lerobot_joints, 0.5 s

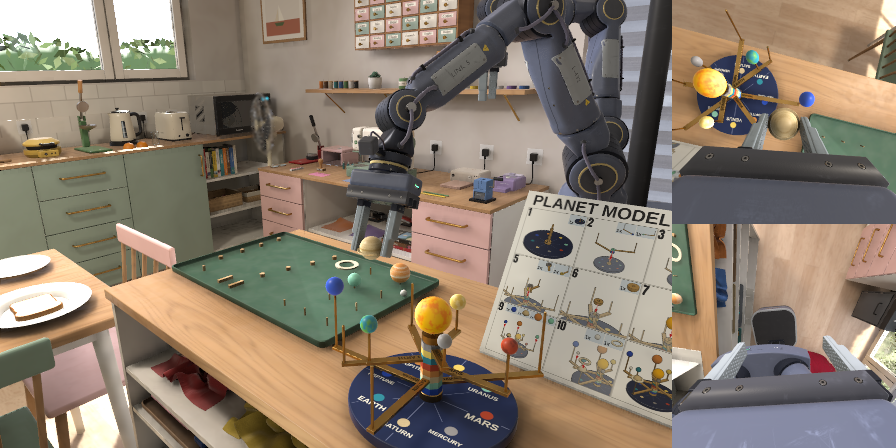R joints -19 6 15 91 -18 94 34, 353 -131 1247, 0 0 -100, 0 -100 0, 110. L joints 11 22 -46 89 -14 39 41, 355 640 1048, 5 40 -91, 99 -12 0, 45. Torso joints 577. Base. Camera 37 1325 1317, 47 -84 -29, -88 -48 -3
{"right_j1.pos": -18.8, "right_j2.pos": 6.1, "right_j3.pos": 14.6, "right_j4.pos": 91.0, "right_j5.pos": -18.1, "right_j6.pos": 94.3, "right_j7.pos": 33.9, "right_grip.pos": 100, "left_j1.pos": 11.3, "left_j2.pos": 22.3, "left_j3.pos": -45.6, "left_j4.pos": 88.7, "left_j5.pos": -14.0, "left_j6.pos": 39.1, "left_j7.pos": 41.1, "left_grip.pos": 41, "t1.pos": 576.7, "forward.pos": 0.0, "left.pos": 0.0, "turn_left.pos": 0.0}

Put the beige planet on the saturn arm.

{"right_j1.pos": -18.8, "right_j2.pos": 6.1, "right_j3.pos": 14.6, "right_j4.pos": 91.0, "right_j5.pos": -18.2, "right_j6.pos": 94.3, "right_j7.pos": 33.9, "right_grip.pos": 100, "left_j1.pos": 42.8, "left_j2.pos": 29.3, "left_j3.pos": -32.1, "left_j4.pos": 67.8, "left_j5.pos": 3.8, "left_j6.pos": 44.1, "left_j7.pos": 11.3, "left_grip.pos": 35, "t1.pos": 576.7, "forward.pos": 0.1, "left.pos": 0.0, "turn_left.pos": 0.0}
